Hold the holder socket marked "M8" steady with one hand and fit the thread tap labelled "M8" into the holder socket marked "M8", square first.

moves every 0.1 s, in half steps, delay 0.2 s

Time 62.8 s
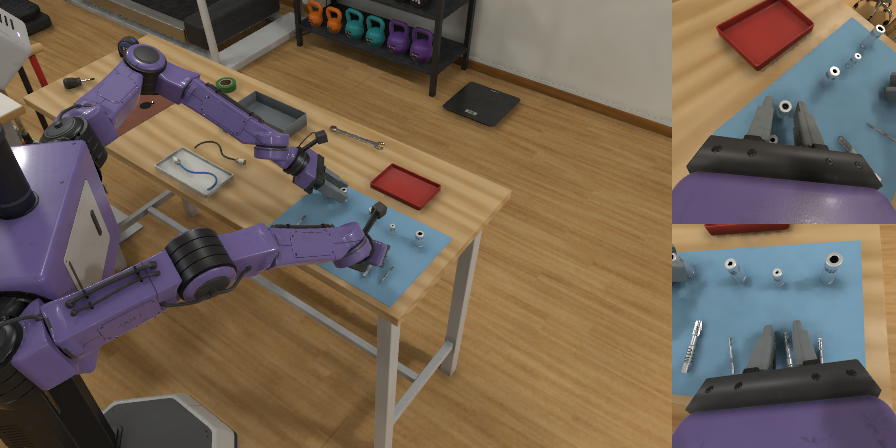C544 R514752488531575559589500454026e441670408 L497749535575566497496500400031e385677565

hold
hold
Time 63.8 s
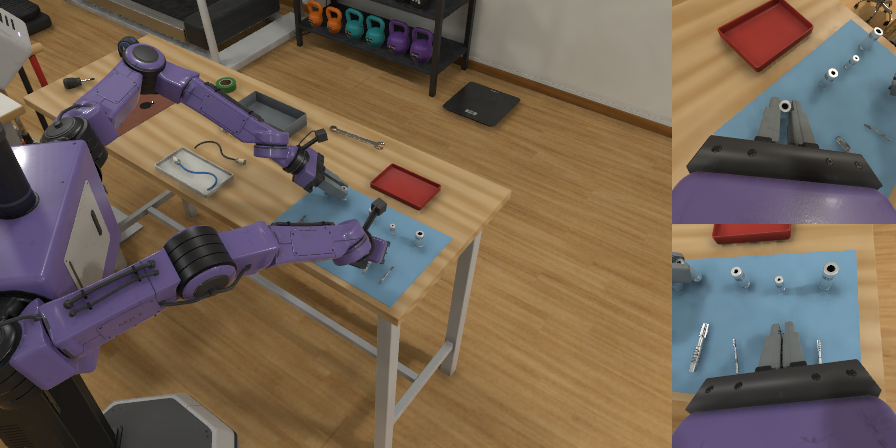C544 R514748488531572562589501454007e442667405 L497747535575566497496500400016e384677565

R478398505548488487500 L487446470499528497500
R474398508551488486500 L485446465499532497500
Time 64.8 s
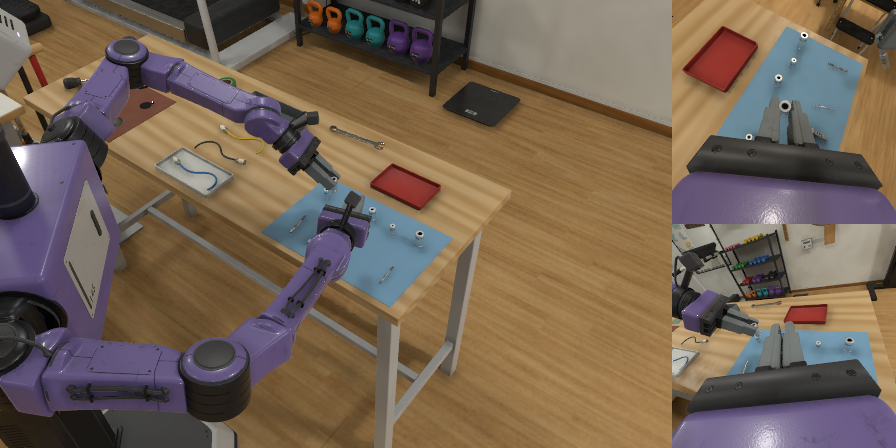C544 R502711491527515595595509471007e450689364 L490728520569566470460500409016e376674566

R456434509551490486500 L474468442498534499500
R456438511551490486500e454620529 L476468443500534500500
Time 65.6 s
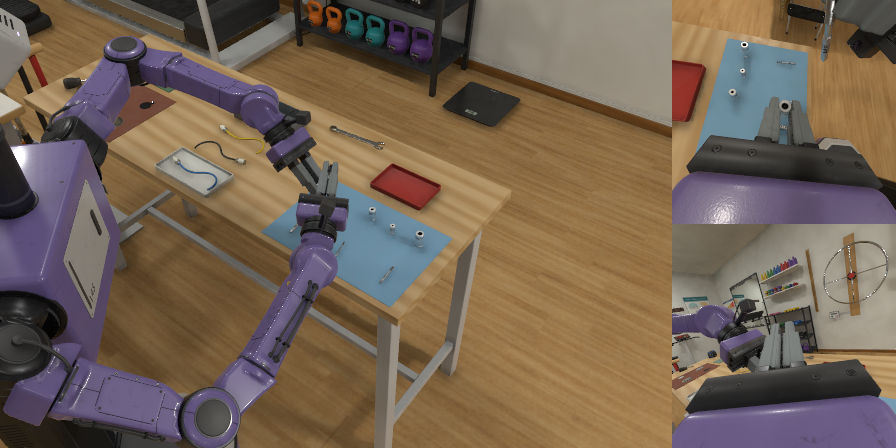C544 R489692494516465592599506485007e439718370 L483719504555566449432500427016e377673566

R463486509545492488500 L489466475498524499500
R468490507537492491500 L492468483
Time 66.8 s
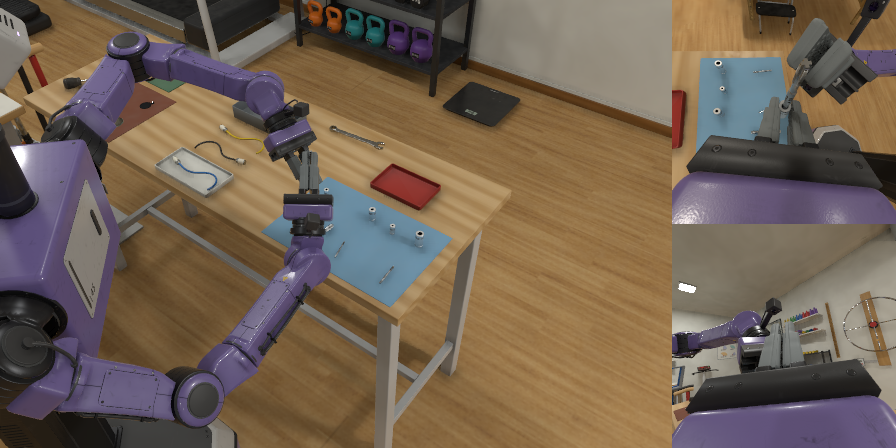C544 R480687496505433574600501493007e430728386 L480710498543566439419499442016e380670565

R498514499500512500500
R500516500
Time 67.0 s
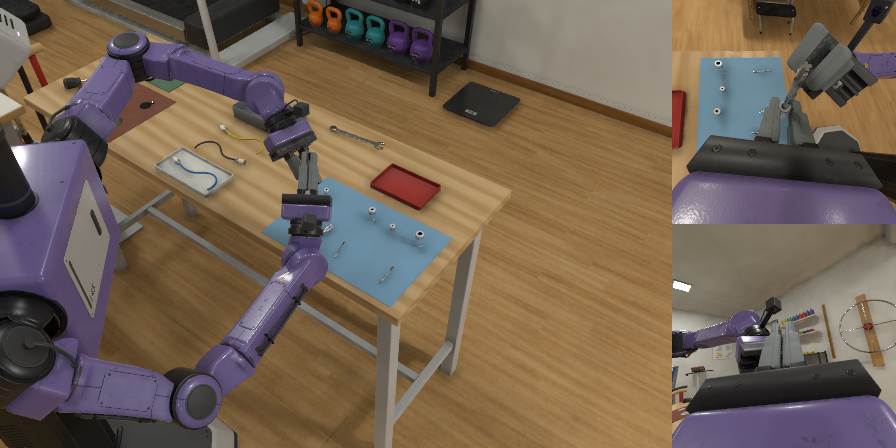C544 R480688497509433574599500487007e427730387 L480711498543566439419499442016e380670565

R500516500
hold
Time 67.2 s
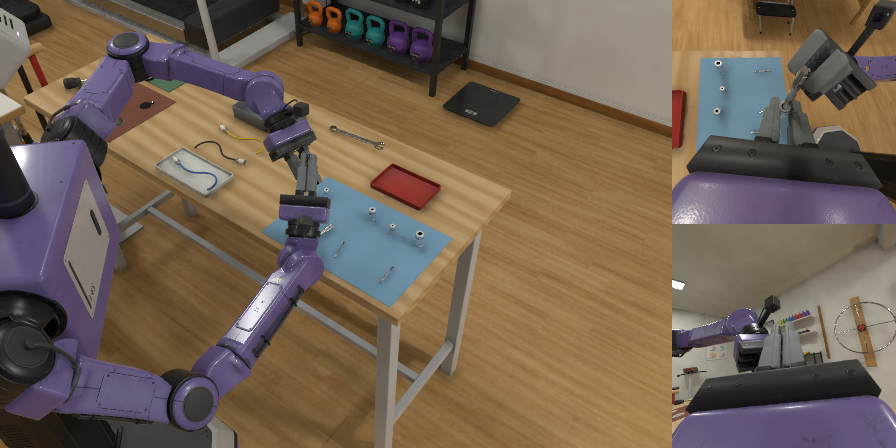C544 R479689497511433573599500485007e426731387 L480710498544566439419500442016e380670565

hold
hold
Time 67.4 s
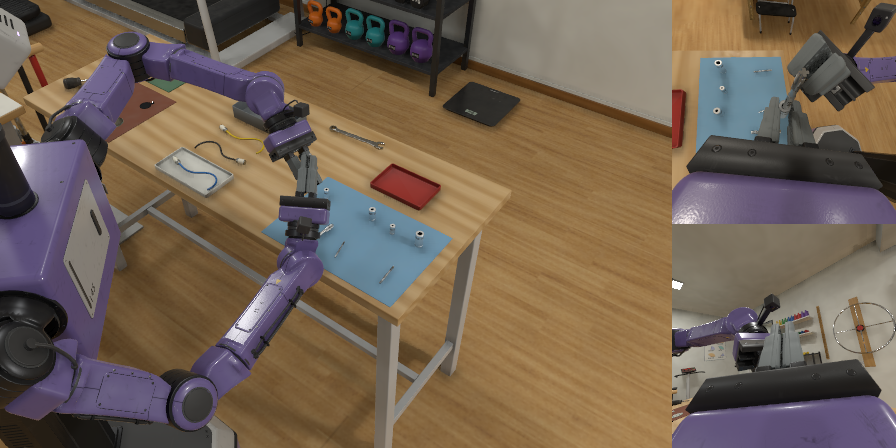C544 R480689496511433573599500485007e426731387 L480711498543566439419499442016e380670565

R500500500
R500496500
hold
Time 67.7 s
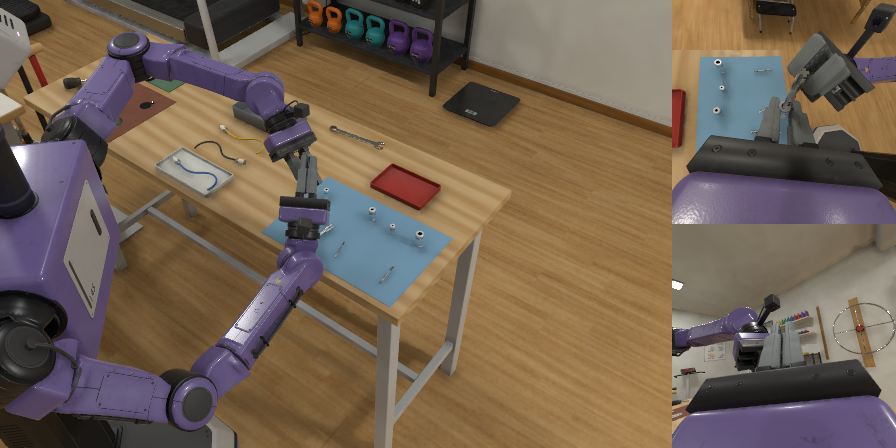C544 R479689496511433573599500485007e426731387 L480711498543566439419499442016e380670565

hold
hold
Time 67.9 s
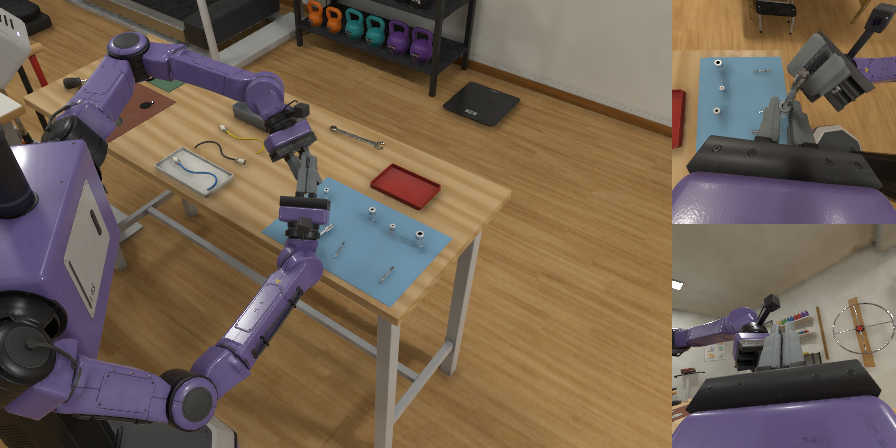C544 R480689496511433573599500485007e426731387 L481711498543566439419500442016e380670565

hold
hold
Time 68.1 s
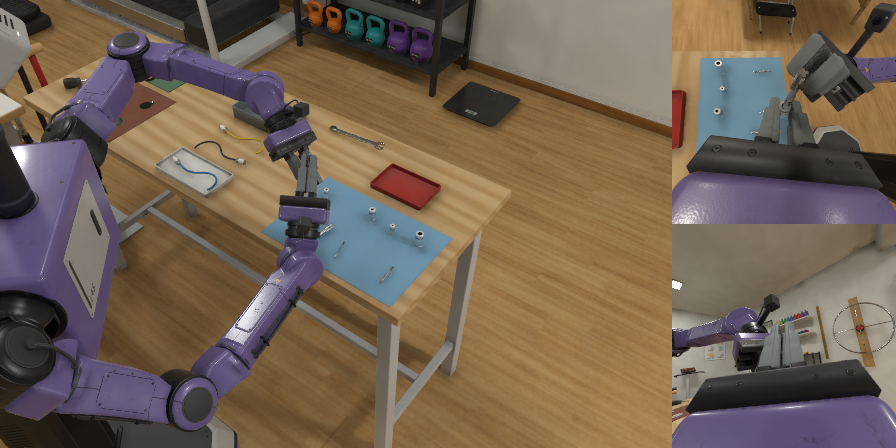C544 R480689497511433573599500485007e426731387 L480711498543566439419500442016e380670565

R500496500
R503496499498498499500
hold
R501502498
R501506498500500500500
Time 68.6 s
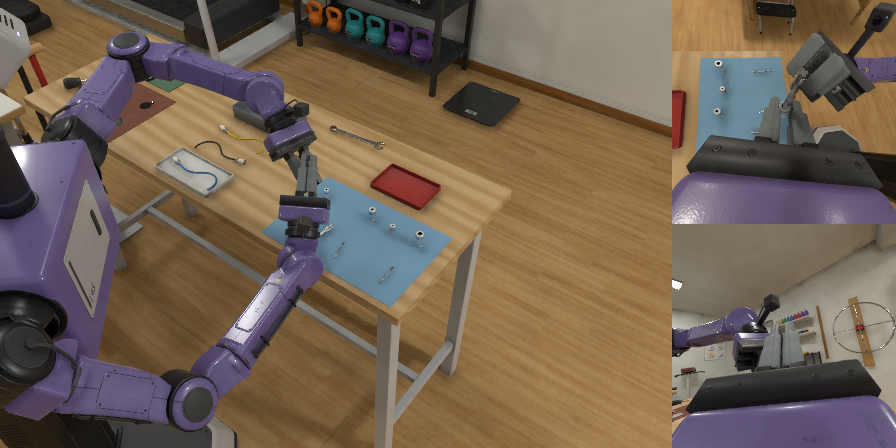C544 R480689497511433574599500485007e427730387 L480710498544566439419500442016e380670565

R500510500
hold
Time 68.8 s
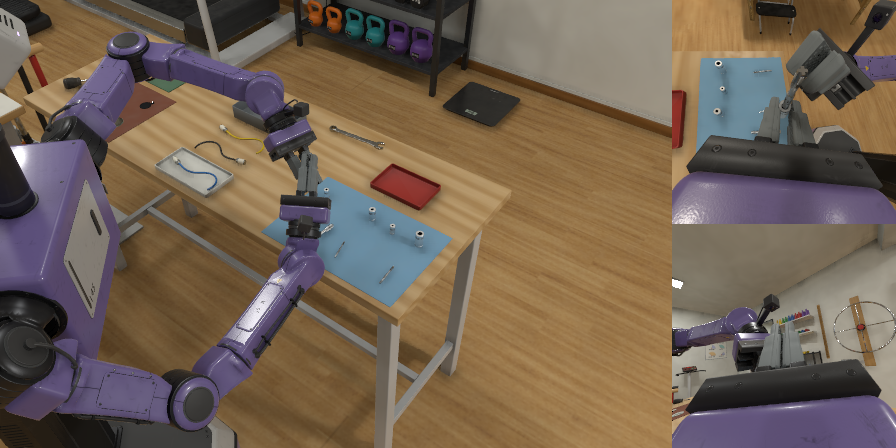C544 R480689497510434574599500486007e427730386 L480710498544566439419500442016e380670565

hold
hold
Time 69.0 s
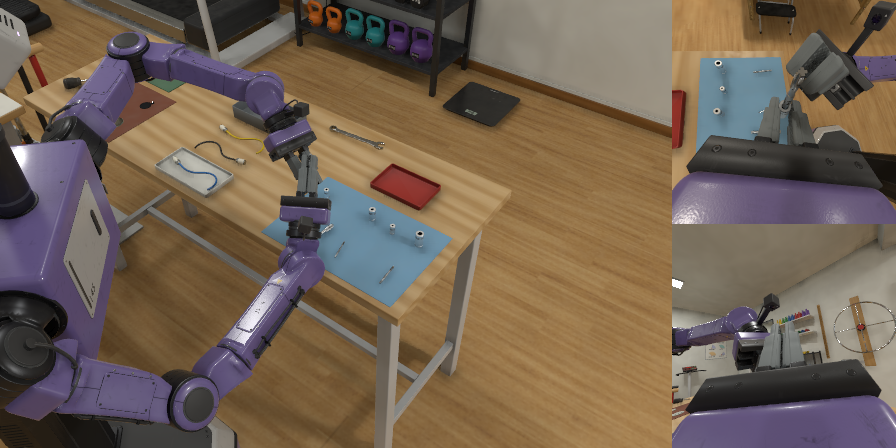C544 R480689496510433574599500486007e427730387 L480711497543566439419500442016e380670565

hold
R498506499
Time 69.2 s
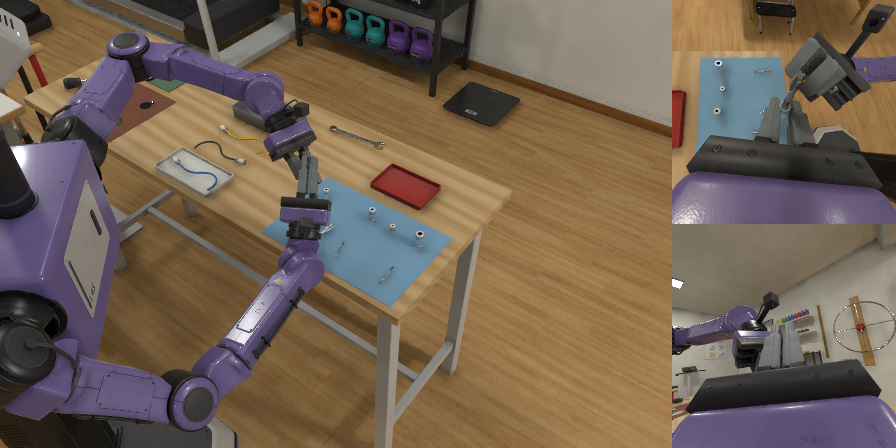C544 R480690497511433574599500485007e427730387 L480711498544566439419499442016e380670565

R498512499
R500516500
R501518498
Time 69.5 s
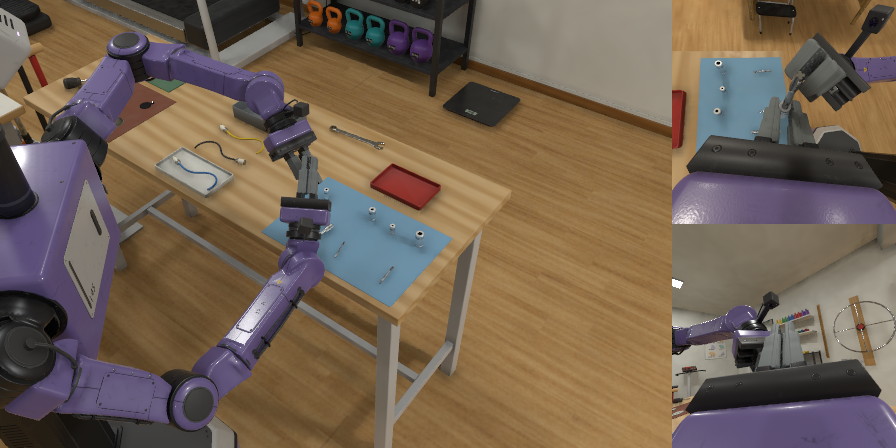C544 R480690497511433574599500485007e426731387 L480710498544566439419500442016e380670565

R501518498
R501520498
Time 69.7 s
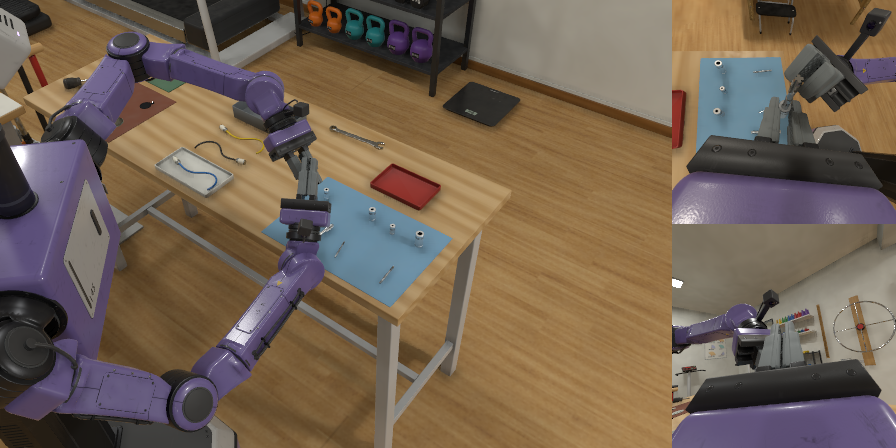C544 R480691497511433574599500485007e426731387 L480711498543566439419499442016e380670565

hold
hold
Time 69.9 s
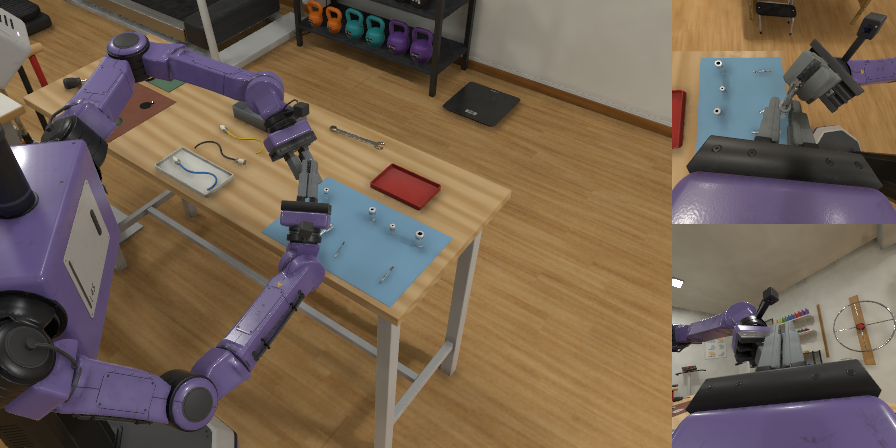C544 R480693496511433574599500486007e426731387 L480711498544566439419500442016e380670565

hold
R500502500
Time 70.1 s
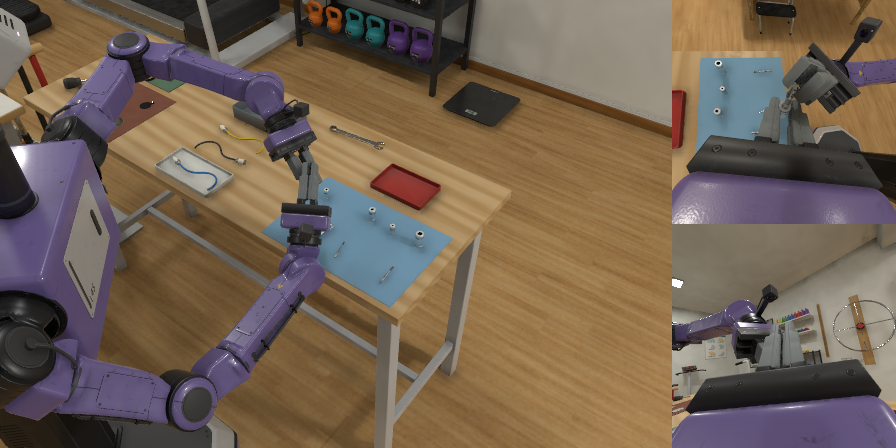C544 R480694496511433574599500486007e426731387 L480711497544566439419500442016e380670565

hold
hold
R500502500500500500511
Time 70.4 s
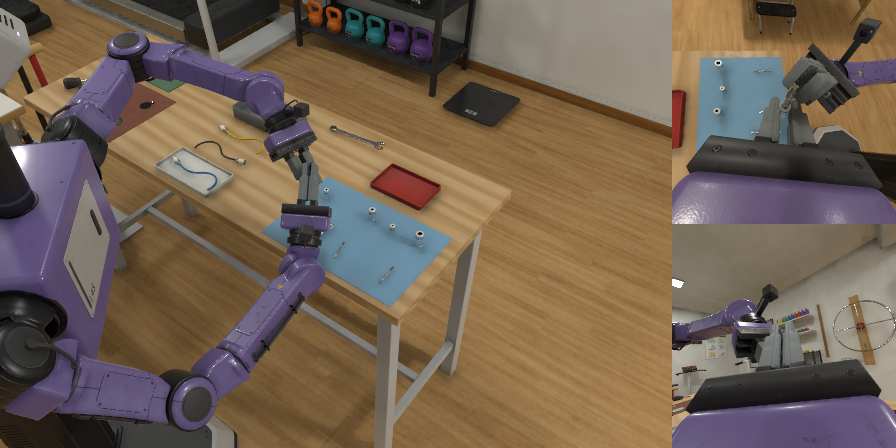C544 R480694496511433574599500486007e426731387 L480711498543566439419500442016e380670565

hold
hold
hold
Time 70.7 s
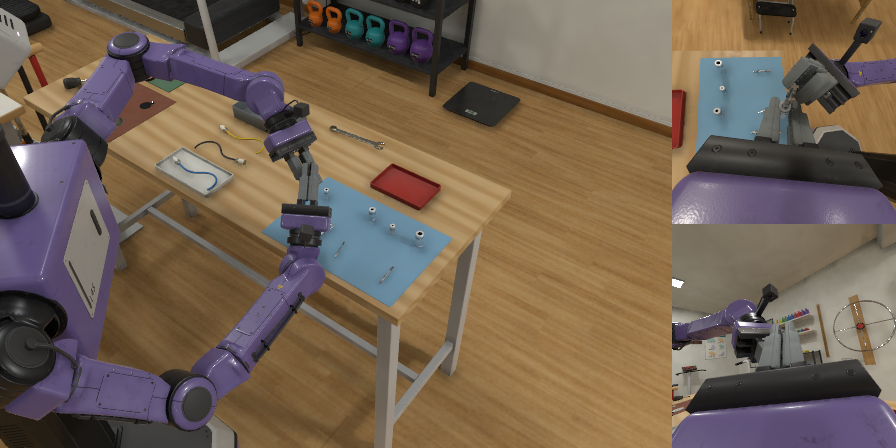C544 R480694496511433574599500486012e426731387 L481711498543566439419500442016e380670565

R498494495
R498488486
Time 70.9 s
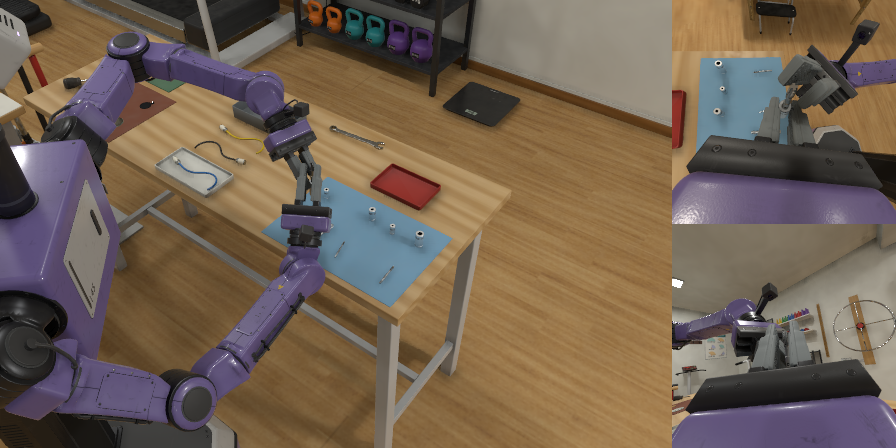C544 R480695497511433574599500486018e426731387 L480710498544566439419500442016e380670565

R493478466500500500517
R491464443e495516443
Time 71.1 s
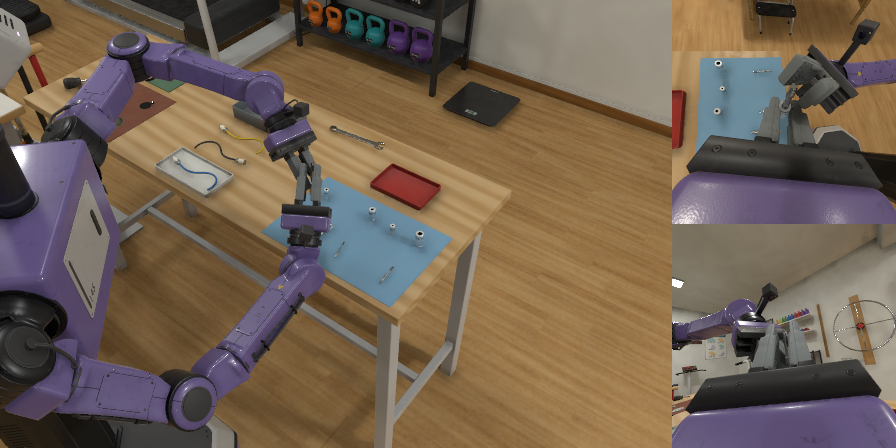C544 R480694496511433574599500486018e426731387 L480710498544566439419500442016e380670565

R487452422500500500525e493516424 L501500503500494500500
R485444407e492514411 L503502508500486500500
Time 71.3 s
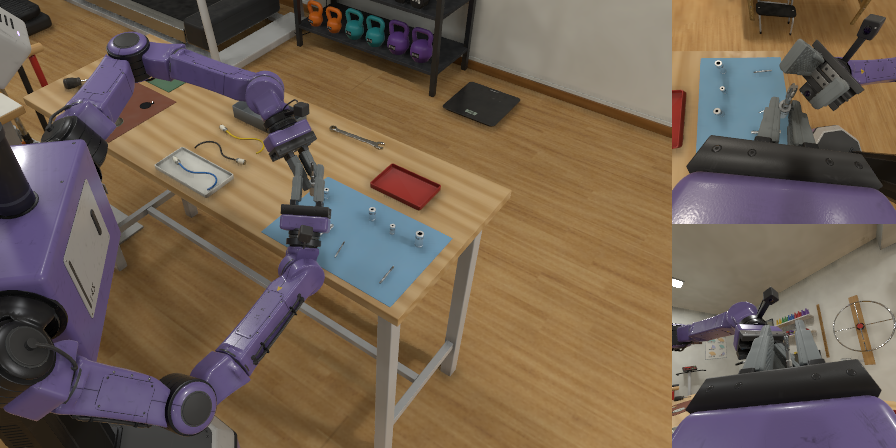C544 R479692493511434574599500486035e426732383 L480711498543566439419499442016e380670565

R484446409500500500523 L510508522500472500500
R485454423 L516518536500462500500
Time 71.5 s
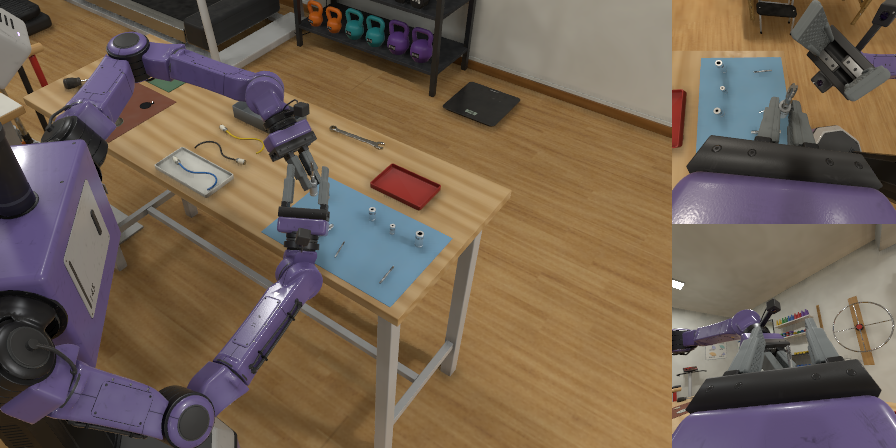C544 R479689488511434574599500485057e425733380 L481711498544566439419499441016e380670565

R489468447 L524530553500452500500
R494482471 L529540566500448500500
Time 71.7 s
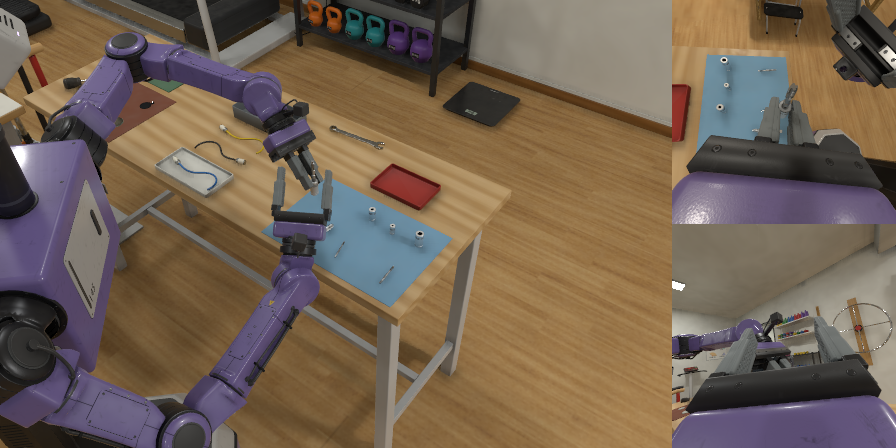C544 R477684479511434574599500485081e425734370 L482712500550566444426499433016e378671566

R498492486 L534550579500446500500
L538556585501446498500
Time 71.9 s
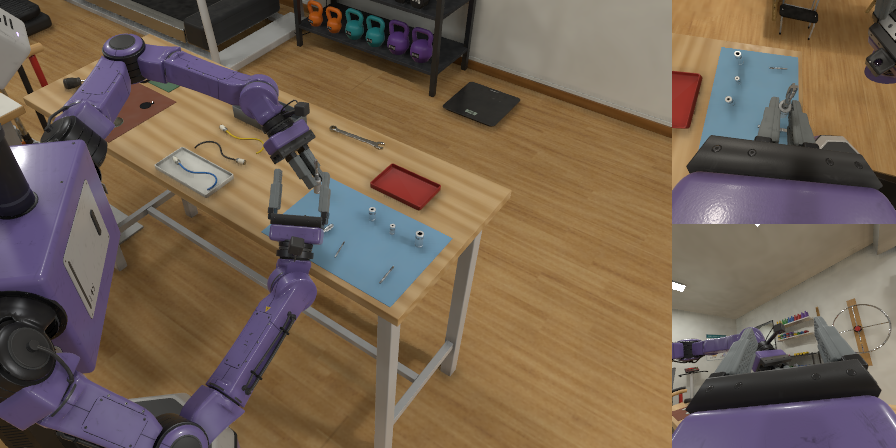C544 R477683477511434574599500485081e425734368 L483714503555566449433499426016e377671566

L540566591501444498500
L539574593501444498500
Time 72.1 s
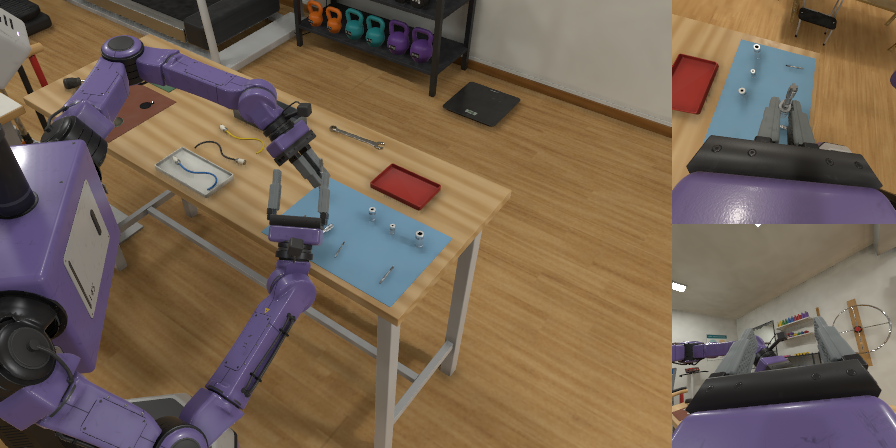C544 R477682476511434574599500485081e425734366 L486717509562566457444499417016e376672566

L540580591500444500500
L538586585500446500500
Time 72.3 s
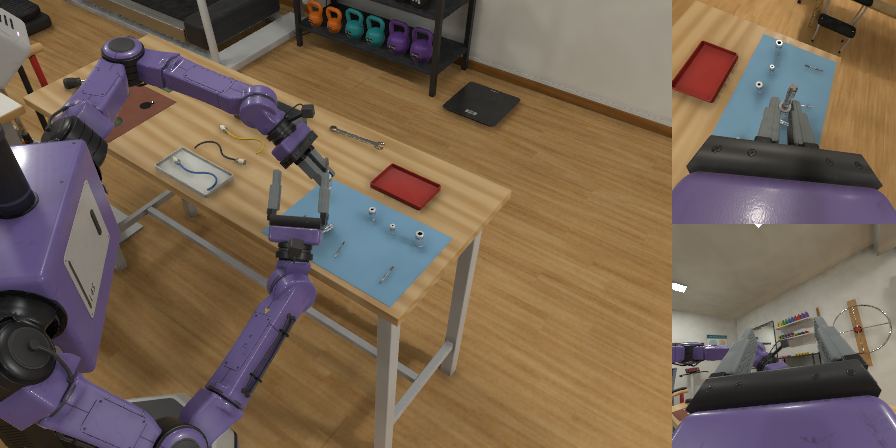C544 R477682475511434574599500486081e425734366 L489722516567566467456499410016e375673566

L533590577502448501500
L526592563502452501500
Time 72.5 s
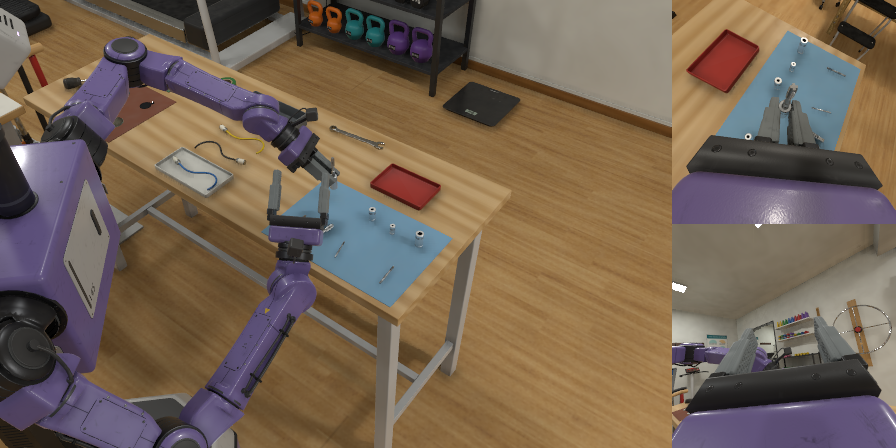C544 R477682475511434574599500485081e425734366 L492729523571566477470499405016e376674566

L520584549503462499500
L514572533501476498500
